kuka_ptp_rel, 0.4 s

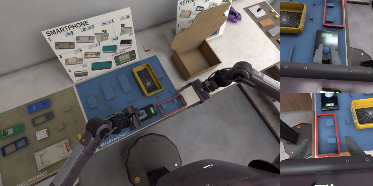R joints 49 72 -66 108 -61 25 -155, 392 -192 74, -10 70 -71, 99 14 0, 92. L joints 24 57 -49 118 -49 -4 -138, 382 52 47, 11 -73 -68, -99 -14 0, 16. Torso joints 734. Base. Camera 296 164 764, 27 -17 -95, -30 -95 9

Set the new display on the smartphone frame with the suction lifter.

R: PTP_REL {A1 0.06, A2 -0.12, A3 -0.02, A4 -0.17, A5 -0.10, A6 0.04, A7 -0.05}
L: PTP_REL {A1 -0.67, A2 -0.58, A3 -0.51, A4 -0.76, A5 1.04, A6 -0.68, A7 -0.66}
L: GRIP(0.0)
